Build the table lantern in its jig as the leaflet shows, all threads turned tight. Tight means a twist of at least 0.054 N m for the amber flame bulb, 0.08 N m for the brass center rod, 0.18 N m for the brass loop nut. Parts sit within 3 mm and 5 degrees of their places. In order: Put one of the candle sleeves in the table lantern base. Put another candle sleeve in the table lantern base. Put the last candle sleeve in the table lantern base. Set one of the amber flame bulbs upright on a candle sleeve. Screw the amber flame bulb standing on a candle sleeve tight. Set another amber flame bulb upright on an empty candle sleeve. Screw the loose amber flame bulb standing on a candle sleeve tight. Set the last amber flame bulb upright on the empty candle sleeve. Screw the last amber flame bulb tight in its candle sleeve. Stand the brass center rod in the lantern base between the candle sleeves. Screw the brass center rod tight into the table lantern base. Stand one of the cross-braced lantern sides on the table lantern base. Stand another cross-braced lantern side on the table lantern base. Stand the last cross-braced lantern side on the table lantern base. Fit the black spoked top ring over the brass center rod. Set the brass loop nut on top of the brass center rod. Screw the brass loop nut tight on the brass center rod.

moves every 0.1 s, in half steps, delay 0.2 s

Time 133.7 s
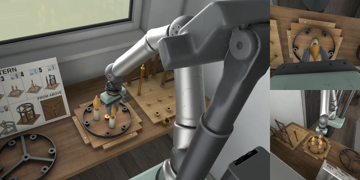C542 R496712443500600500427500431033e548586411

hold
R500500500500528500500
R500500500500560500500
R500500500500582500500
R500500500500596500500
R500500500500604500500
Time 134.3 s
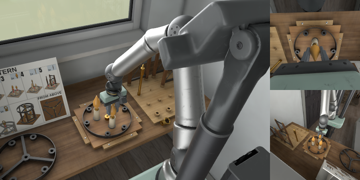C542 R496712443500600500410500456033e545585409

R500500500500606500500
R500500500500606500500
R500500500500604500500
R498500499500604500500
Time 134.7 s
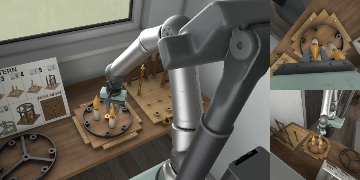C542 R496712443500600500405500532033e539584404

R498500499500606500500
R498500499502606501500e469496477
R498500499502604501500
R498500499500604500500
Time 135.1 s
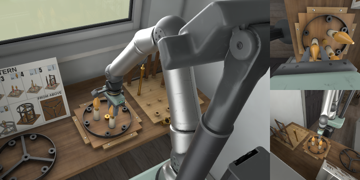C542 R496713442500600500458500591033e533583400

R498500501499604502500
R498500501502606501500
R498500501502606501500
R498500501500606500500
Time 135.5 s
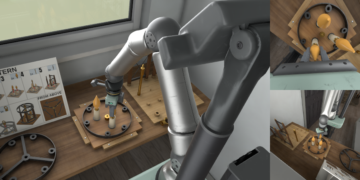C542 R496713442500600500535500594033e527583396

R499500502500604500500
R499500502502604501500e469504477
R499500502502606501500
R499500502500606500500
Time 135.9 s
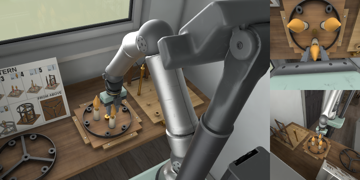C542 R496713442500600499592500540033e521583392

R499500502500606500500
R499500502500604500500
R499500502502604501500
R499500502502606501500
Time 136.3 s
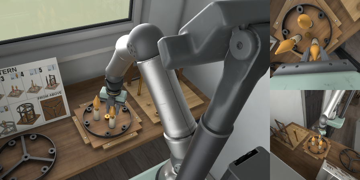C542 R496713442500600499592500461033e515585387

R499500502500606500500
R499500502500606500500
R500500500500606500500
R500500500500604500500e462518472
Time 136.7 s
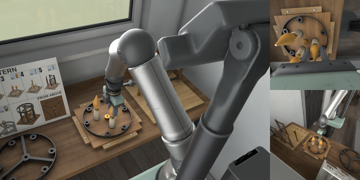C542 R496713442500600499536500407033e508587383

R500500500500604500500
R500500500500606500500
R500500500500602500500
R500500500500588500500
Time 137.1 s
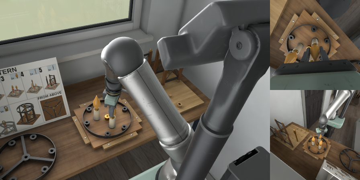C542 R496713442500600500458500409033e501592377

R501500498500570500500
R501500498500542500500
hold
R501500498498504499500
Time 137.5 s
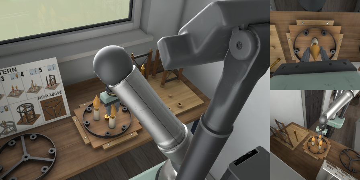C542 R496713443499600501415500447033e496595374

hold
hold
R501500498500500500515
hold
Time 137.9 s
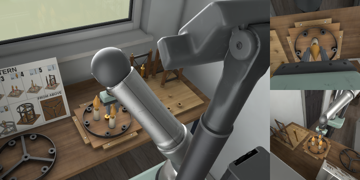C542 R496713443500600500413500450033e496595374

hold
hold
R500496500
R500476500
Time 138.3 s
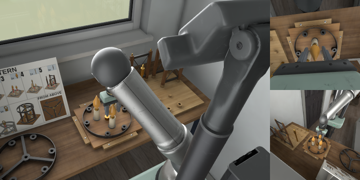C542 R496713442500600500413500450048e496595374

R501454502
R505438510500490500500
R509432519500476500500
R519436535500460500500
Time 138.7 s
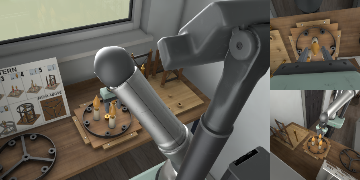C542 R496704443500600500415500447048e500591371

R530444548500446500496
R536448563500430500500
R540446570501416498500
R543450575501410498500
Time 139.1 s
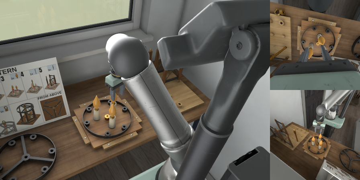C542 R502691453499600500442500418044e509585376

R543458575500408500500
R542468577500408500500
R544476577500408500500e524512559
R544482577500406500500
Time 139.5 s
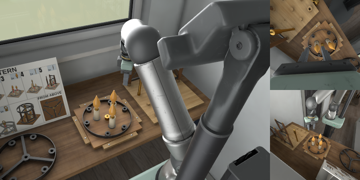C542 R511681470500600500508500400044e518584388

R546484580500406500500
R547486582500412500500
R545490582500420500500
R541498572500432500500
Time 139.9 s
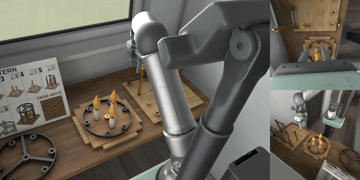C542 R521678488500600499570500428044e524588403

R536504563502446501500
R525516543502464501500
R516524525500478500500
R505518512500488500500
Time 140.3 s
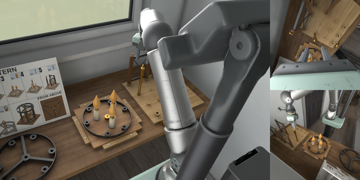C542 R529679501500600500593500463044e529595414

R501506504
hold
hold
R500522500
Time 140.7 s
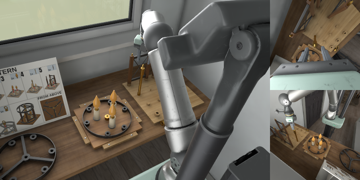C542 R530681503500600500595500468044e529596416

R500544500
R500556500
R500556500
R500552500501500498500
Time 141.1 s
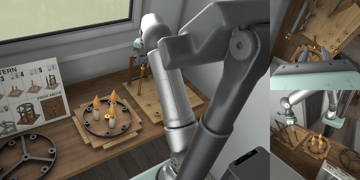C542 R530689503500600500595500468044e529598418

R500544500
R500530500
R502520501
R500510500
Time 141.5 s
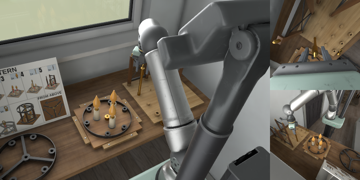C542 R530698503501600500595499468044e527602421

hold
R500500500
R500500500500500500460
R500500500500500500460
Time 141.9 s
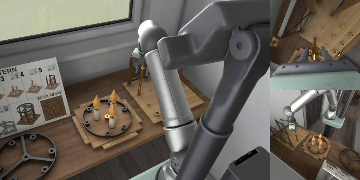C542 R530700503501600500595499468044e527602421

R500500500500500500470
hold
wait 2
R500476500500496500500
R501452498500488500500
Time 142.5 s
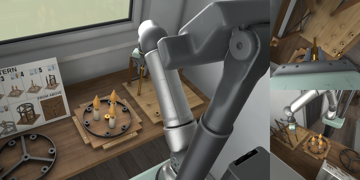C542 R530700503501600500595499468021e527602421

R495436488500464500500
R488436476500440500500e512462466
R479446458500424500500
R471460444500414500500
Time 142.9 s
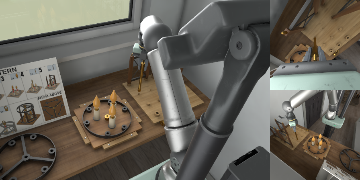C542 R529688500500600500600500494021e530596416

R470472439500408500500
R470480439498408499500
R471486442498408499500
R471488444500408500500
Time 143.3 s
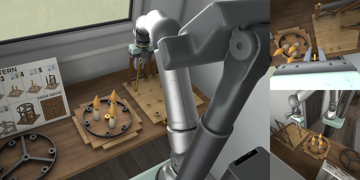C542 R522681487500600500582500558021e534586405

R472488444500408500500
R472488444498408499500
R472488446498408499500
R469488447500408500500
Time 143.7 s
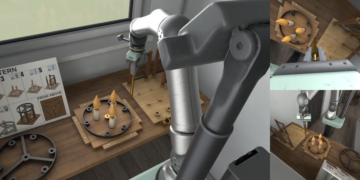C542 R516679475500600500525500597021e539580397

R468490447500410500500
R465494448500410500500
R458498452499408502500
R450502456498408499500
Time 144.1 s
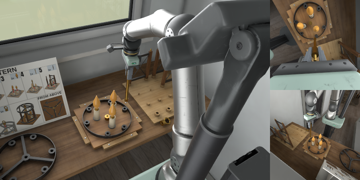C542 R509677463500600500457500590021e542576390

R441512466498408499500
R436524475500410500500
R440534483499418502500
R450542487499428502500e474514524
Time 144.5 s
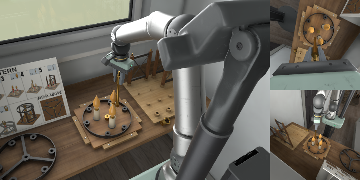C542 R497680455500600500409500541021e541576390

R468544495500448500500e479514523
R486540498500466500500e488512521
R498522499500482500500
R500506500
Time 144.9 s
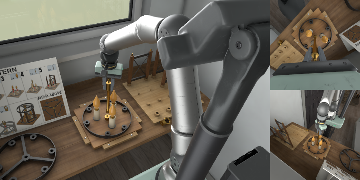C542 R489689454500600500400500501021e537579396

hold
hold
R500504500
R501510498
R500514500
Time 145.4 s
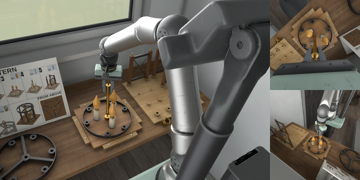C542 R489690454500600500400500498021e536580396

R500512500
R500512500
R500512500
hold
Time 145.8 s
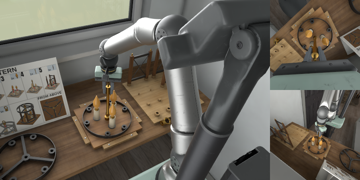C542 R489693454500600500400500498021e536581397

hold
R500506500500528500500
R500506500500560500500
R500506500500584500500
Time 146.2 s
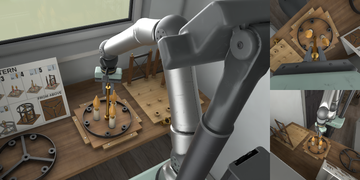C542 R489693454500600500400500501021e535581397

R500506500500600500500
R500506500500608500500
R500506500500610500500
R500506500500610500500
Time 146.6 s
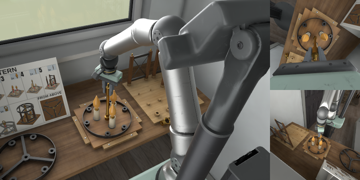C542 R489693454500600500422500562021e532581395

R500506500500610500500
R500506500500610500500
R500506500500610500500e471506483
R500506500500610500500
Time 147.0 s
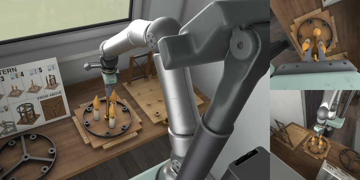C542 R489693454500600500492500600021e528581392

R500506500500610500500
R500506500498610499500
R500506500498610499500
R500506500500608500500
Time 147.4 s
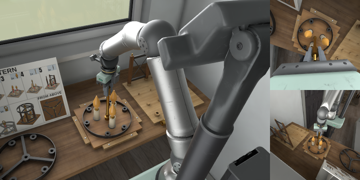C542 R489693454500600500568500574021e523582388

R500506500500610500500
R500506500498610499500e467510484
R500506500498610499500
R500506500500610500500
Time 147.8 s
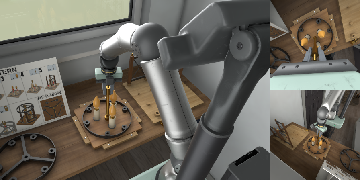C542 R489693454500600500600500500021e517583385

R500506500500610500500
R500506500498610499500
R500506500498610499500
R500506500500608500500e460520480
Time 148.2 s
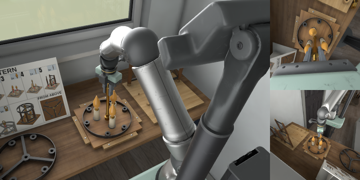C542 R489693454500600500568500427021e511585381

R500506500501608498500
R500506500499610498500
R500506500498610499500
R500506500501610498500
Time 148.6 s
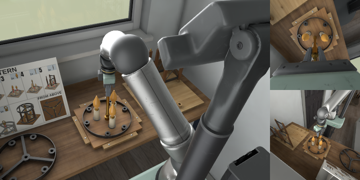C542 R489693454500600500494500400021e504589377

R501506498499608498500
R501506498498592499500
R500506500500572500500
R500506500500542500500
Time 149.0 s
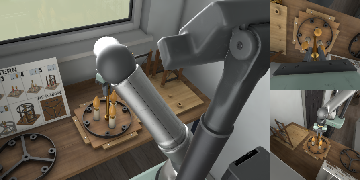C542 R489693454500600500424500435021e496594373

R500506500500514500510
hold
hold
hold
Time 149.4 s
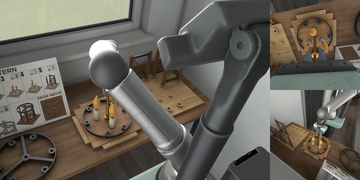C542 R489694454500600500410500456031e494596372

R500500500500496500500
R500500500500474500500
R500500500500444500500
R501500498500418500500e523482513
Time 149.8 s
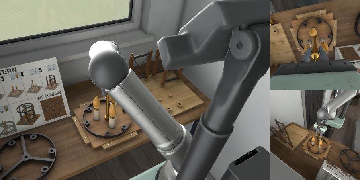C542 R489694454500600500412500453031e495595373

R500500500500402500500
R500500500500394500500
R500500500500392500500
R500500500500392500500
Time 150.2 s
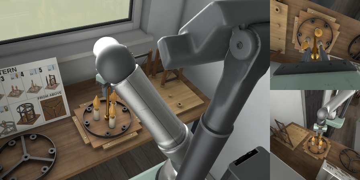C542 R489694453500600500458500409031e502590376

R500500500500392500500
R500500500500394500500
R500500500500394500500
R500500500500392500500
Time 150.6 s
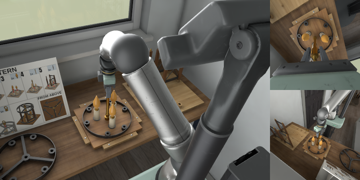C542 R489694454500600500538500407031e509586381

R502500501499392502500e525492515
R500500500498394499500
R500500500500394500500
R500498500500392500500
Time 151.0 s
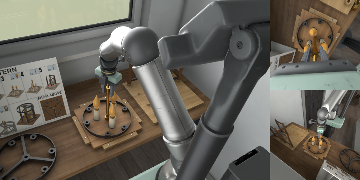C542 R490694454500600500593500464031e515584384

R500498500500392500500
R498502499500392500500
R500500500500394500500
R502500501500394500500
